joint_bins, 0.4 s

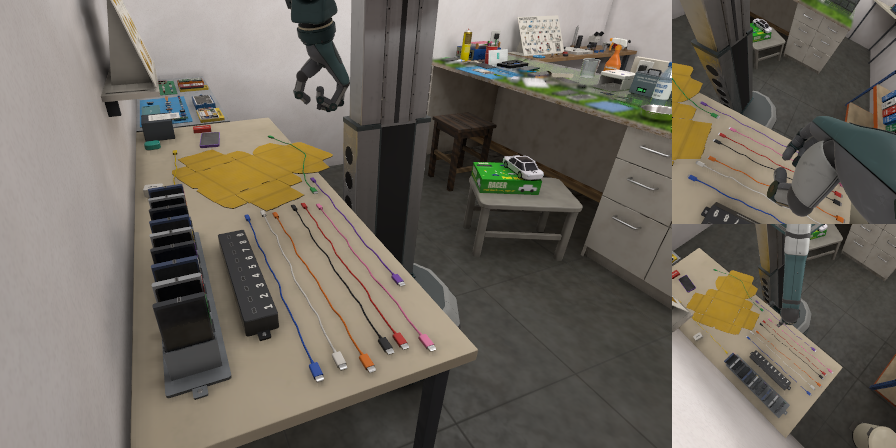R joints 53 59 90 46 -130, 320 -398 330, -27 -41 -87, 9 89 -45, 6, tips 17 32 106, 18 62 108, 6 43 74. Torso joints 980. Base. Camera 1097 -653 556, -80 31 -51, 37 93 0

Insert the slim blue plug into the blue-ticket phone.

172 152 71 195 70 17 128 128 128 128 128 128 128 128 128 128 128 128 128
